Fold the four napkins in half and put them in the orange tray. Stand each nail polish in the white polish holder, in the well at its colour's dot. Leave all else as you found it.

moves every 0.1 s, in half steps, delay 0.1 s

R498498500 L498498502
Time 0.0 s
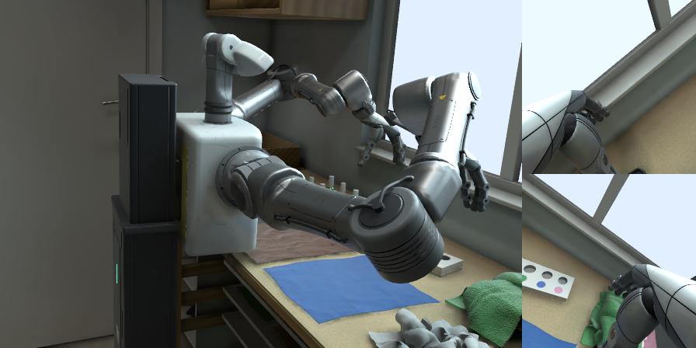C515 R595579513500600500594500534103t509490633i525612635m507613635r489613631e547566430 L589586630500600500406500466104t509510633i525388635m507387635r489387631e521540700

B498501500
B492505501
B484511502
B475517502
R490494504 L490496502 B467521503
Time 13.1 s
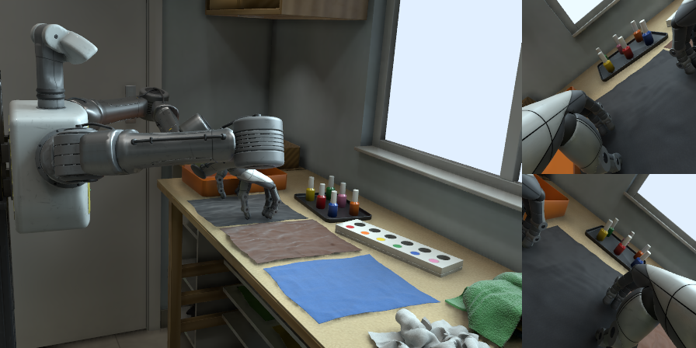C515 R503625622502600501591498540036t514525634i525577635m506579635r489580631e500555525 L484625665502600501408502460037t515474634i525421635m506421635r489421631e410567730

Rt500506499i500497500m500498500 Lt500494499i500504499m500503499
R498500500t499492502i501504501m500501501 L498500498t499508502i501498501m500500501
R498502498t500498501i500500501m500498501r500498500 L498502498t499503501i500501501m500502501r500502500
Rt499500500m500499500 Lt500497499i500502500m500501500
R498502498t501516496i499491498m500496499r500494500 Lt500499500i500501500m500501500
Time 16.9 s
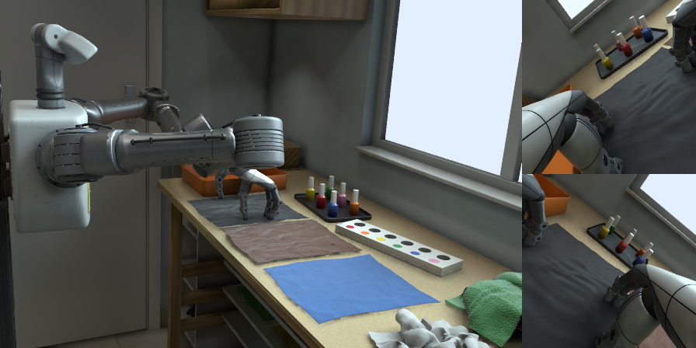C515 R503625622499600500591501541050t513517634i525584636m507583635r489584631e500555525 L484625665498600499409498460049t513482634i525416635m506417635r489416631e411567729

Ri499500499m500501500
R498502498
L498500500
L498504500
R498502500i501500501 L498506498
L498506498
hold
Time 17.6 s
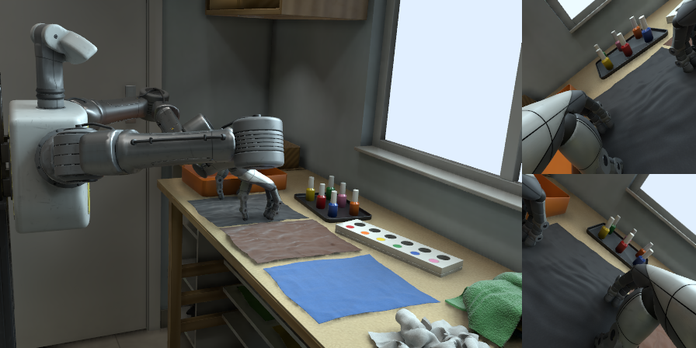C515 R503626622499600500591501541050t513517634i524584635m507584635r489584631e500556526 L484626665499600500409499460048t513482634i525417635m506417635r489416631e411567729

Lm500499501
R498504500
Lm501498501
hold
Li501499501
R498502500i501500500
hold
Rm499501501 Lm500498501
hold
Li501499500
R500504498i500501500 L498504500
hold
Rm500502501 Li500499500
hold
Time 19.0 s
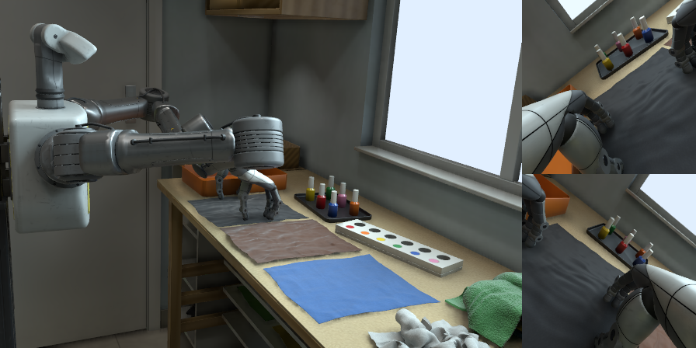C515 R503625622499600500591501541050t513517634i525584635m506583635r489584631e500556526 L484626665499600500409499460049t513482634i525416636m507417635r489416631e411567729

Rm501502501 Lm500497501
Rt500503500i500498500m500499501r500498500 Lt500499500i500501500m500499500r500502500
Rt500506500i499497500m500499500r500495500 L498506498t500494499i500503499m500502499r500506500
Rt501515498i499492499m500496499r500493500 Lt500498500i500502500m500502500r500502500
R498502498t500502500i500497500m500497500r500498500 L498504498t500496499i500503500m500501500r500503500
Rt500509498i499493499m500496499r500497500 Lt501483497i499510499m500505500r500503500
R496504498t501517496i499487498m500494499r500496500 L496506498t500499500i500501500m500501500r500501500
Rt499496500i500499500m500500501r500501500 Lt500496500i500504500m500502500r500501500
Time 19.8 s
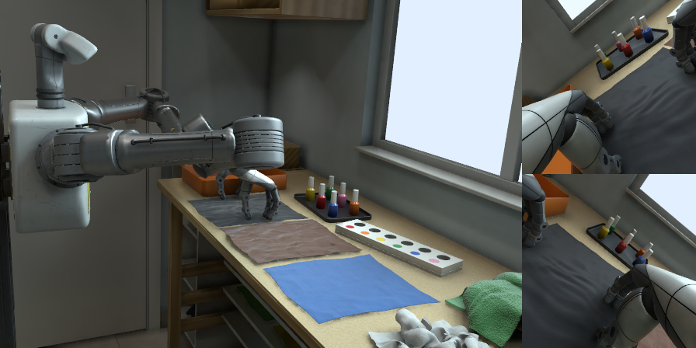C515 R504626622499600500591501541038t515526634i525580635m506580635r489579631e500556525 L484626665499600500409499459040t514475633i525419635m507419635r489420631e411567729

R498498500500500500500 L498498500500500500500t498509501i500499500r500499500
Ri501506501m500503501
Ri500505501m500503501
Ri500501500
Ri500501500
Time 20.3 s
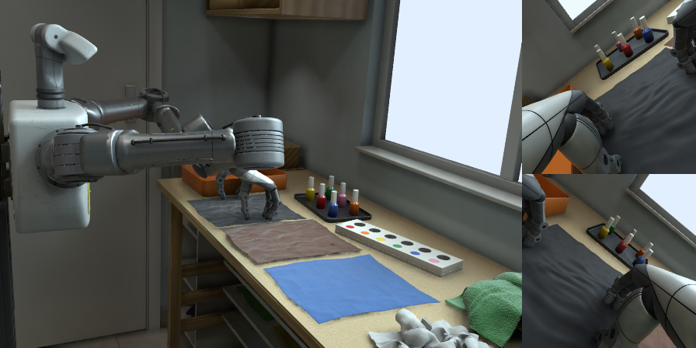C515 R504626622499600500591501541041t514522634i525579635m506579635r489580631e500556525 L484626665499600500409499459041t514478634i525420635m507421635r489420631e411567729

Rm500502500
R500502498m500503500 L498500498
L498502498
R498504498 L498504498
Li500501500
L500506500
R500506500m500501501
Li501500501m499499501
L498506498
R498504498m501501501
Rr500499500 Li501501501m500500501r500501500
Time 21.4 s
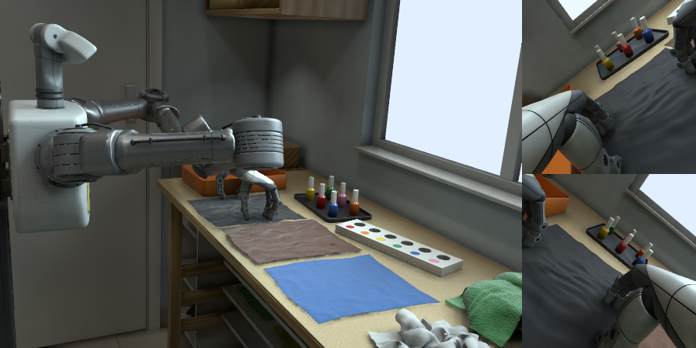C515 R504626622500600500591500541041t514522634i525579635m506580635r489580631e500556526 L484626665500600500409500459041t514478634i525421635m506421635r489420631e411568729

Rt501503500i500497500m500497500r500496500 Lt501497500i500504500m500504500r500504500
R498506500t501504500i500496500m500496500r500495500 L498506498t501496500i500506500m500505500r500505500
Ri500496500r500495500 Li500507500m500506500r500505500
Rt501504500i500495500m500496500r500495500 Lt501496501i500502500m500505500r500505500
R498504498m500496500r500495500 L496506498m500505500r500505500
Rt501504500i500495500m500496500r500495500 Lt501496500m500505500r500505500
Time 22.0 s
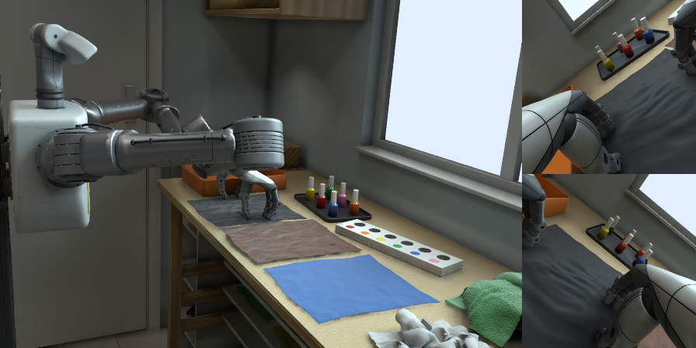C515 R504626622500600500591500540035t514525634i525578636m507576635r489573631e500556525 L485626666501600500409501459032t515474634i524423636m506428635r489427631e411568729

Rt501503500i500494499m500496500r500495500 Lt501495500m500505500r500505500
R496506498t500503500i500499499m500496500r500495500 Lt501494500m500505500r500505500
Rt500503500m500496500r500495500 Lm500505500r500505500
Rt501503500i499500500m500496500r500495500 Lt501495500m500506500r500505500
Rt501503500i499501500m500496500r500495500 Lt501494500m500506500r500505500
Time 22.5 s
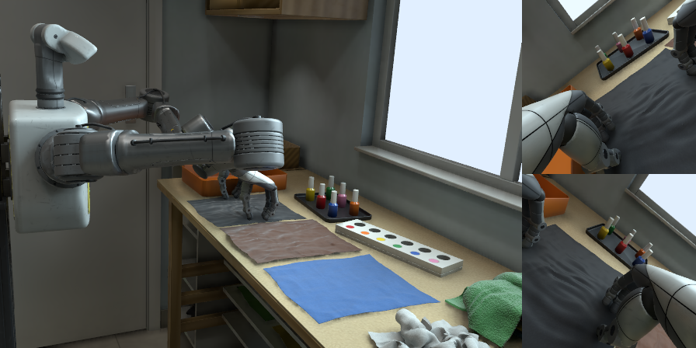C515 R504626622499600500591500541027t515530634i525576635m507570635r489565631e500556525 L484626665500600500409500459024t515468635i524422636m506435636r489435631e411568729

Rt501504500m500496500r500495500 Lt501494500m500506500r500505500
Ri500502500m500496500r500495500 Lt501493499m500506499r500505500
Rt501504500m500496500r500495500 L500506500t501492499m500506499r500505500
Rt501505500m500495500r500494500 Lt501491499m500506499r500505500
Rm500495500r500494500 L500504500m500505500r500506500
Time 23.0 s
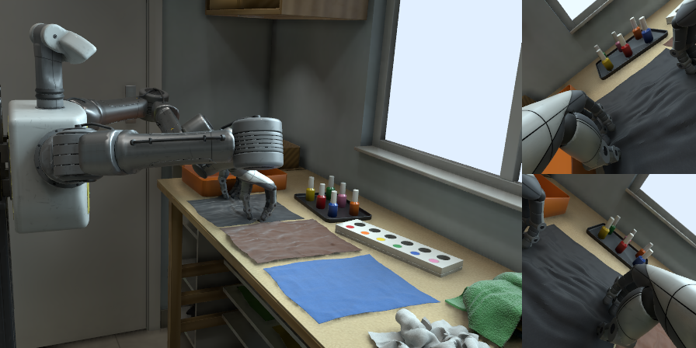C515 R503626622499600500591501541024t515531634i525578635m507566635r489558632e500556525 L484625665499600500408499460016t516466635i524424636m506443635r489443632e411567729

Rt501506500i500501501m500495500r500495500 L500506500t502490499m500504500r500505500
Rt501505500m500495500 Lt502491499m500504500
R500506500t500502499i500501500m500495500 Lt502491499
R500506500m500495500 Lt502490499
Rm500495500 Lt502489499
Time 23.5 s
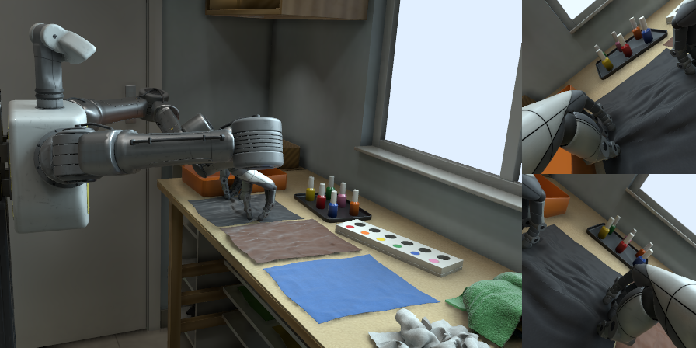C515 R503625622499600500591501541020t515532635i525578635m507558635r489552632e500556525 L484625665499600499408499460009t516462636i524424636m506448636r489449632e411567729

Rm500495500 Lt502481494i500509498m500504498r500495500
Rm500495500 Lt505463484i499519495m499509495r500496500
Rt501513497i500494499m500497498r500510500 L500506500t508449471i498527491m499514492
Rt503530489i499484496m499493495 Lt507451471i498520492m498516491
R496506498t506542479i498475493m499489493 Lt506458473
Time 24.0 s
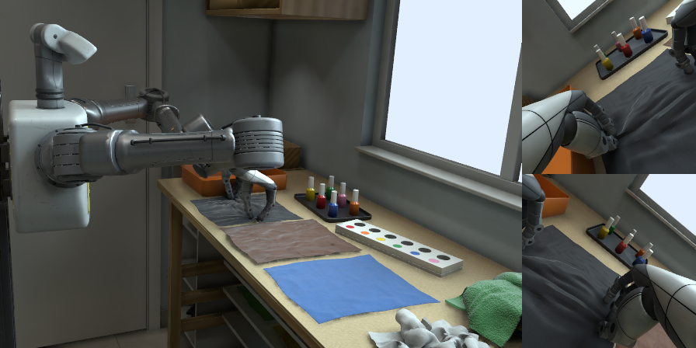C515 R504626622499600500591501541010t517538633i525577635m507553635r489556632e500556526 L484626665499600500409499460000t518451634i525437633m505448635r489445632e411567729

Rt505536479i498478493m499488493r500502500 L498504500t506458473
R498504498t504532482m498486494r500499500 Lt506459474
Rt504532482r500498500 Lt506460474
R500504500t502524486i498486495m501488495r500498500 Lt506460474
R500506498t502524485i498484494m500488494r500497500 Lt506460475
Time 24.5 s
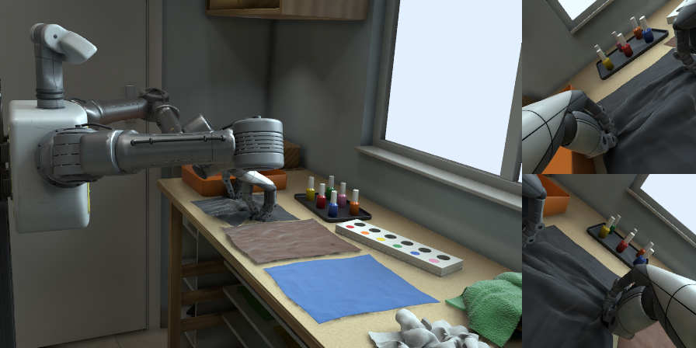C515 R503626622499600500591501541000t520555628i524566632m506549633r489560632e500556526 L484625665500600500409500459000t519449633i525437633m507447636r489445632e411567729

Rt502525485 Lt506460475
R498506498t502525485i498483494r500498500 Lt506460475
Rt503525484 Lt505463475
Rt503526483i498482493r500498500 Lt505463475
Rt503526483m500490494 Lt505462475
Rt503526483 Lt505462475
Rt503526483 Lt505462475
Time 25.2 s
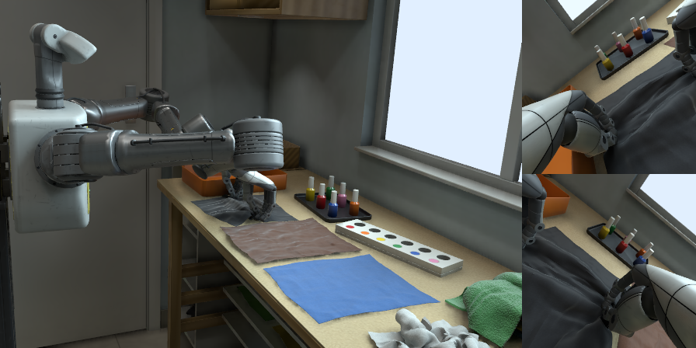C515 R503626622499600500591500541000t520555629i524565633m506547633r489555632e500557526 L484625665500600500409500459000t519447633i525438632m507446637r489445632e411567729

Rt503526483 Lt505462475
R500504498t503526483 L498504500t505462475
R498500498t503526483 L498500500t505462475
R498492498t503526483i498482493 L500494500t505463475
R498484498t503526483 L500486498t505463476
R498474498t503526483 L498478498t505463476
R498470498t503526483 L496472498t505463476
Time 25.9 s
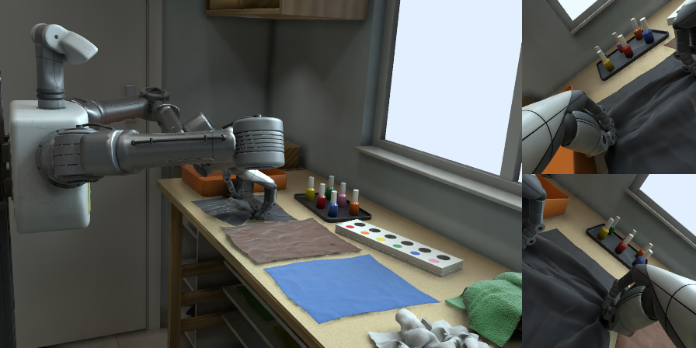C515 R504624622499600500591501541000t520556629i525566633m505544632r489555631e500556525 L484624665499600500409499459000t519446632i525437633m508446637r489445632e411567729

R498470500t502524485m500497498r500499500 L496472500t504467477m499509494
R498472500t502521486i497481492 L498472500t504468478
R498472500t502521487 L500472500t504468478m500504498
R498478498t502520486i496480492 L498478500t504469478m500502499
R498488498500500498500t502520486 Lt504471479m500497500
